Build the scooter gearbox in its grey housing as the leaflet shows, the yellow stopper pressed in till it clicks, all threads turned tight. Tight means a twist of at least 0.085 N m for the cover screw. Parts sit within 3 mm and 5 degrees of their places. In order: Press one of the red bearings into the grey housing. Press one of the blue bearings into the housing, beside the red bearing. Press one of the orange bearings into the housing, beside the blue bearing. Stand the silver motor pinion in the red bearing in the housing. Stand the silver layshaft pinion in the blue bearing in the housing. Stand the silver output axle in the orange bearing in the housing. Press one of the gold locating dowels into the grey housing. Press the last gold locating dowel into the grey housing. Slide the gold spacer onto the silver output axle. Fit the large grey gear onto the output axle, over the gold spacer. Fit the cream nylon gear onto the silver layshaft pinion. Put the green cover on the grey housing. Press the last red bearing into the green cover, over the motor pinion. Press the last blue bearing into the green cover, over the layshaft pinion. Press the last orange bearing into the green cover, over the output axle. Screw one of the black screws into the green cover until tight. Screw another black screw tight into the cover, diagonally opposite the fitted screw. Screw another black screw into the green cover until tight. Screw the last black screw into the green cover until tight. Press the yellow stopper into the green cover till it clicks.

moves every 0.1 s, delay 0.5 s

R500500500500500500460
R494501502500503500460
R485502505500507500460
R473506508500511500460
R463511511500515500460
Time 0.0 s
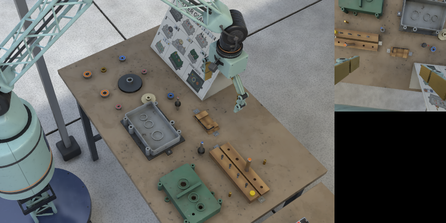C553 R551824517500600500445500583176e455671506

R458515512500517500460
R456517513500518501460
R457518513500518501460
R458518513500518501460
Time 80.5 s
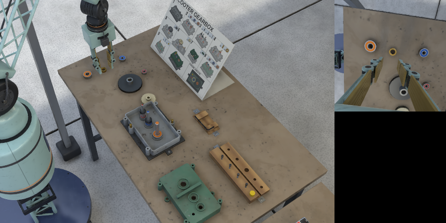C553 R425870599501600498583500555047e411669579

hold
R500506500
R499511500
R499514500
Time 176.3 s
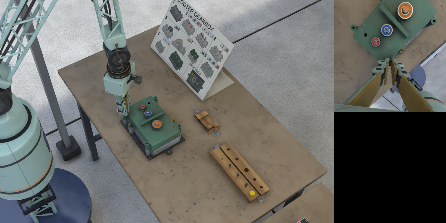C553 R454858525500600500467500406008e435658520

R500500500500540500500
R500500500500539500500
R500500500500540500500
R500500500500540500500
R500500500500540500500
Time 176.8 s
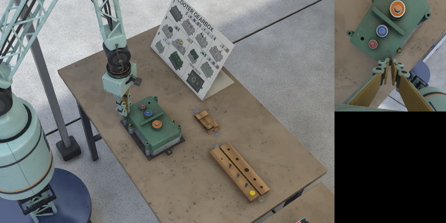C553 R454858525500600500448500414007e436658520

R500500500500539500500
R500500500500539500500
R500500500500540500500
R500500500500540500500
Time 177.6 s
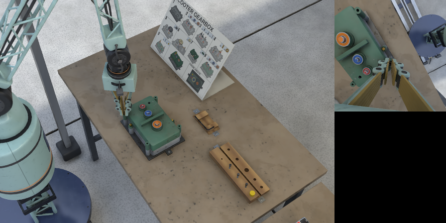C553 R454859525500600500401500516007e436658519

R500500500500544500500
R500500500500546500500
R500500500500543500500
R500500500499542500500
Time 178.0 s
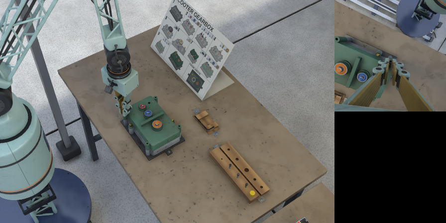C553 R454859525500600500428500569007e436658519

R500500500500542500500
R500500500500543500500
R500500500500543500500
R500500500500541499500
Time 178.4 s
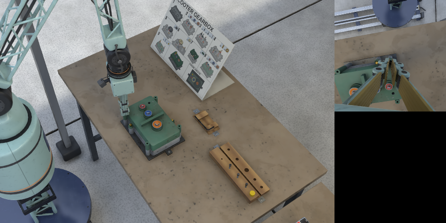C553 R454859525500600500473500596007e436658519

R500500500500541499500
R500500500500541500500
R500500500500542501500
R500500500500542501500
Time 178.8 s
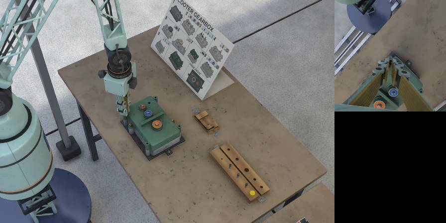C553 R454859525499600500542500591007e436658519

R500500500499541499500
R500501500499541500500
R500501500500544500500
R500501500501544500500
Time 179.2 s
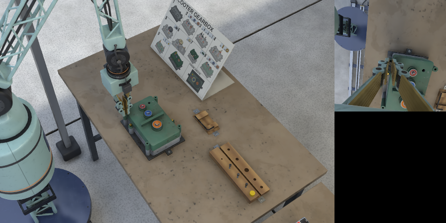C553 R454859525500600500587500550007e436658519

R500501500500542499500
R500501500499541500500
R500501500500532501500
R500501500500516501500
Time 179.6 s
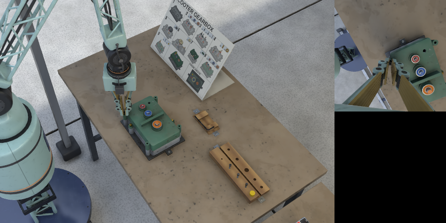C553 R454859525500600500600500501007e436658520

hold
hold
R500501500500500500510
hold
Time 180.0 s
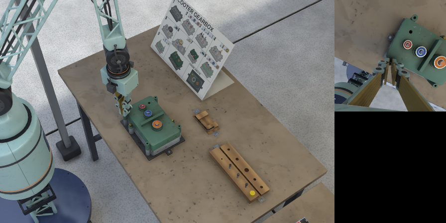C553 R454859525500600500575500434007e436658519

hold
hold
hold
R500499500
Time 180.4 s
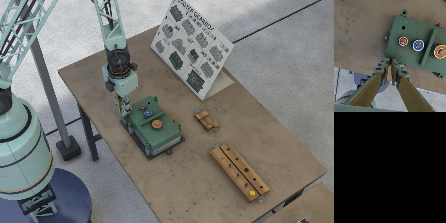C553 R454859525500600500565500424007e436658519

R500499500500497500500
R500499500500483500500
R500500500500467500500
R500500500500459500500
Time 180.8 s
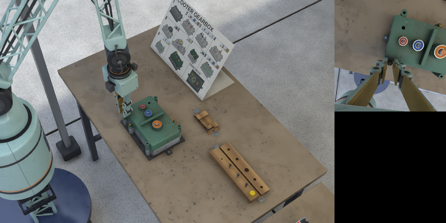C553 R454859525500600500565500424018e436658519

R500500500500459500500
R500500500500459500500
R500500500500459500500
R500500500500459500500
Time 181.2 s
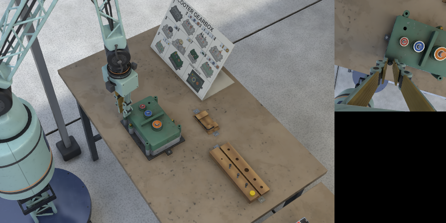C553 R454858525500600500573500431018e436658519

R500500500500459500500
R500500500500458500500
R500500500500458500500
R500500500500459500500
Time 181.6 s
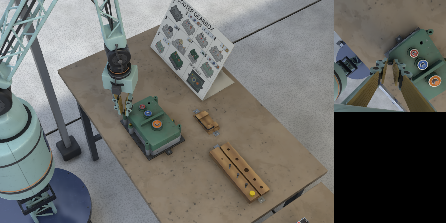C553 R454858525500600500597500478018e436658519

R500500500500459500500
R500500500500459500500
R500500500500459500500
R500500500500459501500
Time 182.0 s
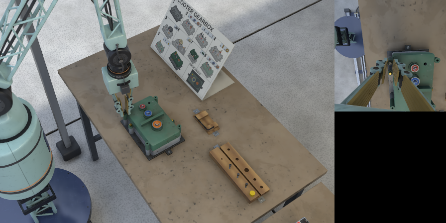C553 R454859525500600500589500546018e436658520

R500500500500459501500
R500500500500459500500
R500500500501458500500
R500500500501459500500
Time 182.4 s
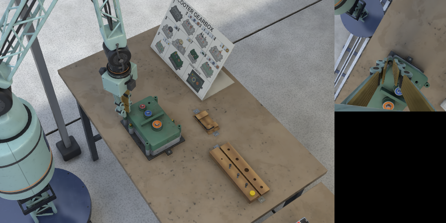C553 R454859525500600500546500589018e436658520

R501500500500456500500
R500500500500454500500
R500500501500457500500
R500500500500459500500
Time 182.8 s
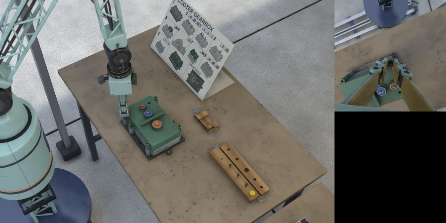C553 R454859525500600499486501599018e436658520

R500500500500459500500
R500500500500460500500
R500500500500460500500
R500500500500460500500
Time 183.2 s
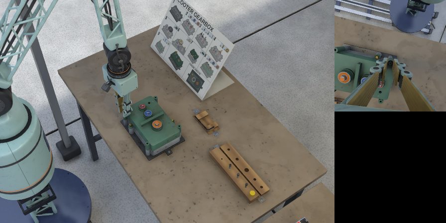C553 R454859525500600500437500578018e436658520

R500500500500460500500
R500500500500461500500
R500500500500461501500
R500499500500460501500
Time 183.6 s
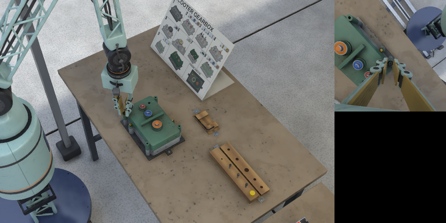C553 R454859525500600500402500519018e436658520

R500500500501460500500
R500500500501460500500
R500500500500460500500
R500500500500473500500
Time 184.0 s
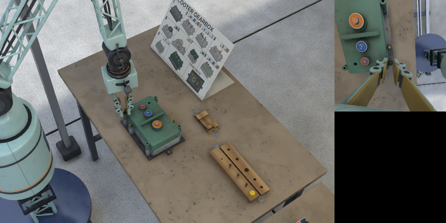C553 R454859525501600500405500468018e436658520

hold
hold
R500500500500500500482
hold
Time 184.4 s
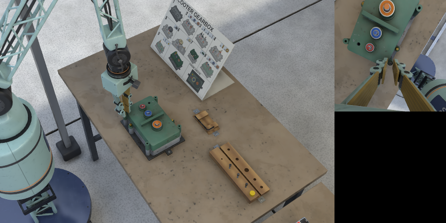C553 R454859525500600500446500416018e436658520

hold
hold
hold
hold
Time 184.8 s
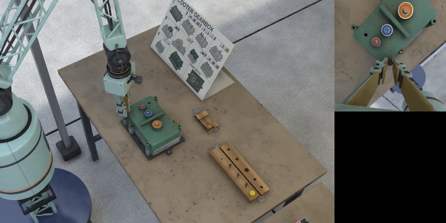C553 R454859525500600500467500406018e436658520

hold
hold
R500500500500501500500
R500500500500514500500
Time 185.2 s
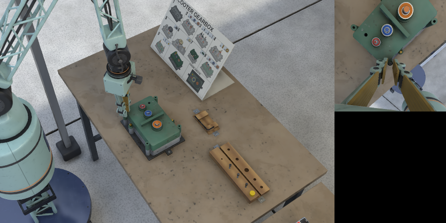C553 R454859525500600500467500405014e436658520

R500500500500530500500
R500500500500538500500
R500500500500539500500
R500500500500540500500
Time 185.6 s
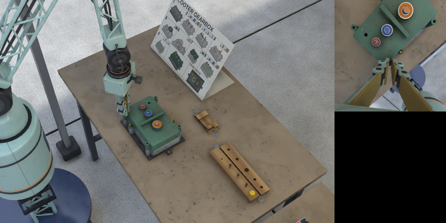C553 R454859525500600500467500405008e436658520

R500500500500540500500
R500500500500540500500
R500500500500540500500
R500500500500539500500
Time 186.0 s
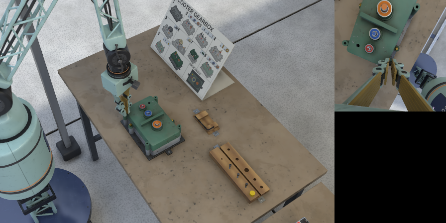C553 R454859525500600500431500428007e436658519

R500500500500539500500
R500500500500540500500
R500500500500540500500
R500500500500540500500
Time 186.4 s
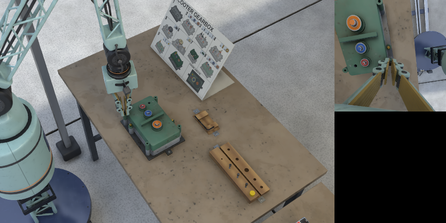C553 R454859525500600500404500473007e436658519

R500500500500540500500
R500500500500541500500
R500500500500541500500
R500500500500541500500
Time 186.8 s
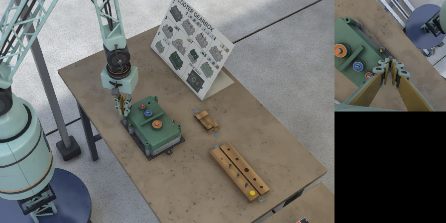C553 R454859525500600500405500531007e436658519

R500500500500541501500
R500500500499541501500
R500500500499541500500
R500500500500544499500
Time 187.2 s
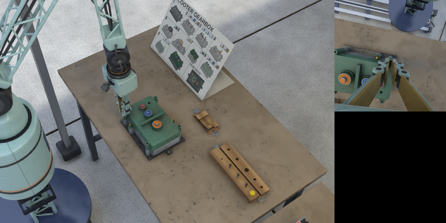C553 R454859525500600500439500580007e436658519

R500500500501546499500
R500500500500544500500
R500501500499542501500
R500501500500542500500
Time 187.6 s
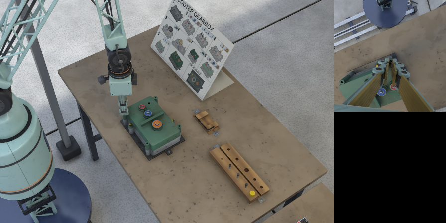C553 R454859525499600500494500600007e436658519

R500501500500543500500
R500501500499543500500
R500501500500542500500
R500501500501542499500
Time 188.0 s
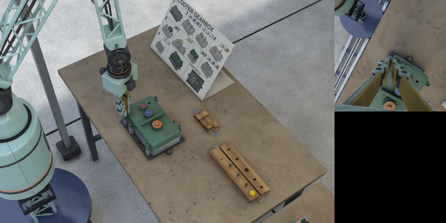C553 R454859525500600500555500584007e436658519

R500501500499543500500
R500501500499542500500
R500501500500541500500
R500501500500542500500
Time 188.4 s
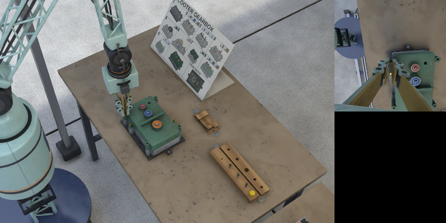C553 R454859525499600500596501529007e436658520

R500501500499542500500
R500501500500532500500
R500501500500516499500
hold
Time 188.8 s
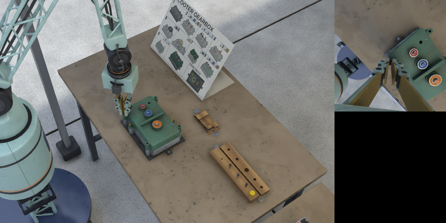C553 R454859525500600500597500475007e436658520

hold
hold
R500501500500500500510
hold
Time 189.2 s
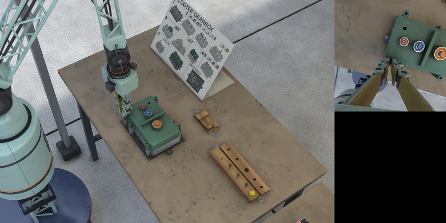C553 R454859525500600500566500425007e436658519

hold
hold
hold
hold
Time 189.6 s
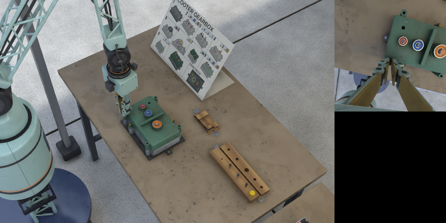C553 R454859525500600500565500424007e436658520

R500500500500490500500
R500500500500474500500
R500500500500463500500
R500500500500459500500
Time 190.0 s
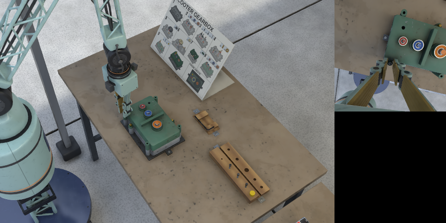C553 R454859525500600500565500424018e436658520

R500500500500458501500
R500500500500458501500
R500500500500458500500
R500500500501459500500
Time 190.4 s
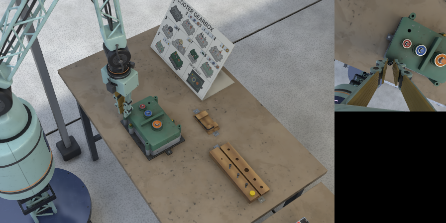C553 R454859525500600500582500442018e436658520

R500500500501459500500
R501500500500456500500
R500500500500455500500
R500500500500458500500
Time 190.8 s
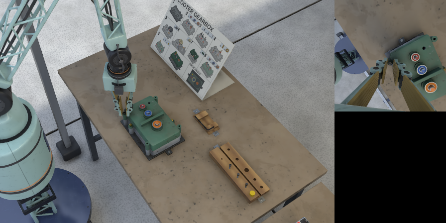C553 R454859525500600500600500501018e436658520

R500500500500459500500
R500500500500459500500
R500500500500459501500
R500500500500459501500
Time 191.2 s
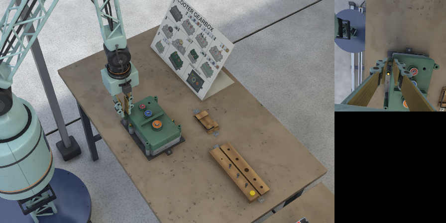C553 R454859525500600500581500559018e436658520

R500500500500458500500
R500500500500458500500
R500500500500459500500
R500500500500459500500
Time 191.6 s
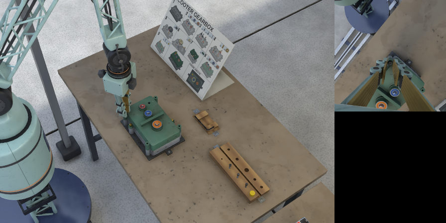C553 R454859525500600500532500595018e436658520

R500500500500459500500
R500500500501459500500
R500500500501460500500
R500499500500458500500
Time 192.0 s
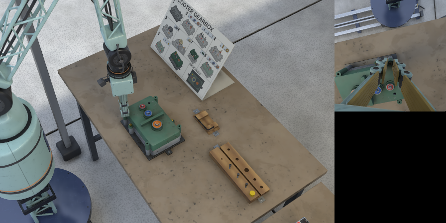C553 R454859525500600499470500595018e436658520

R500500500500458500500
R500500500500460500500
R500500500500460500500
R500500500500460500500
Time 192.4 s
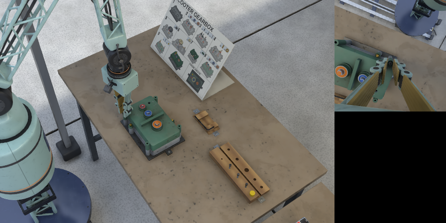C553 R454859525500600500422500563018e436658520

R500500500500460501500
R500500500500461501500
R500500500500461500500
R500500500501460500500
